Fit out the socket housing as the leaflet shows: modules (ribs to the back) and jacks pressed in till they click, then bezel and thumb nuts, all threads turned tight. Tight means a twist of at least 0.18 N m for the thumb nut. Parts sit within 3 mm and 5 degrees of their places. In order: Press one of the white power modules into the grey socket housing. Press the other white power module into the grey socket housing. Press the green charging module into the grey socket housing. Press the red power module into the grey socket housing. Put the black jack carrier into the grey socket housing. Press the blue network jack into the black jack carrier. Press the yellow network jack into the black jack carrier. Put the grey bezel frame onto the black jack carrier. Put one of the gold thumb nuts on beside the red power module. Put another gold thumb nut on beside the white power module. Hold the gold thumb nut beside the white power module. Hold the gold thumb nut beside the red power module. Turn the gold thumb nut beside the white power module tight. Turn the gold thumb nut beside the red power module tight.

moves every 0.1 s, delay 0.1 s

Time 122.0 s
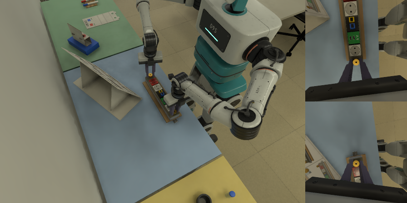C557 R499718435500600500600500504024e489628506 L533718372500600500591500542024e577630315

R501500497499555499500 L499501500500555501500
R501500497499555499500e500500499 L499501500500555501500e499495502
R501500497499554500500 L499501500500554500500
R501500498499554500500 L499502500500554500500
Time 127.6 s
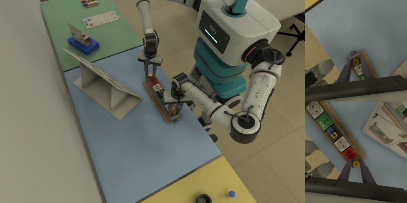C557 R499718435500600500403500524034e489625505 L532718372500600500401500485034e578636314

L500500500
hold
R500500500500500500466 L500500500500500500466
hold
hold
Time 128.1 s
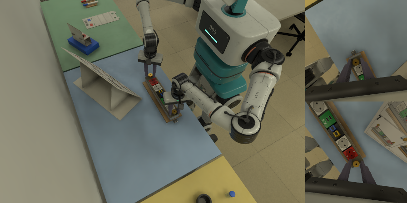C557 R499718435500600500402500522034e489626505 L532718372500600500402500482034e579637314

hold
L499500500
hold
R501500500500501500500 L499500500500501501500
R501500500500511500500 L499500500500511501500
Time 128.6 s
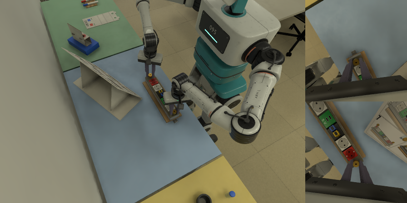C557 R499718435500600500402500522023e489626505 L533718372500600500402500482024e579637314

R501500499500525500500 L499500500500525500500e498495501
R501500499500539500500 L499500500500539501500
R501500499500549499500e500501500 L499500500500549501500
R501500499500554499500 L499500500500554500500
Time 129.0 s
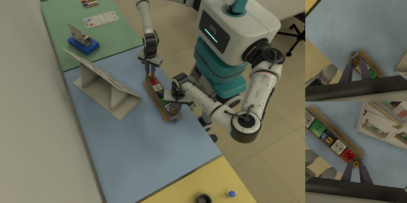C557 R499718435500600500416499554023e489626505 L533718372500600501401500517024e578635314

R502500499500555500500 L499500500500554501500e498493501
R502500499500555499500e500500500 L499500500500554501500
R502500499499555499500 L499500500500555501500
R502500499499555499500 L499500500500555501500
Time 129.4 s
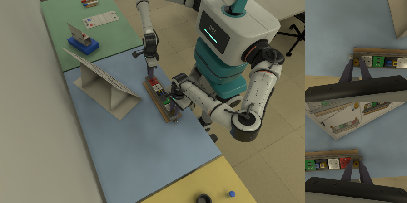C557 R499718435500600501482499598023e489626505 L533718372500600500445500584024e578633314

R502500498500555499500 L499500500500555501500
R502500498499555499500 L500500500500554501500e499496501
R502500498499555499500 L500500500500554500500
R502500497499555499500e500499501 L500500500500555500500
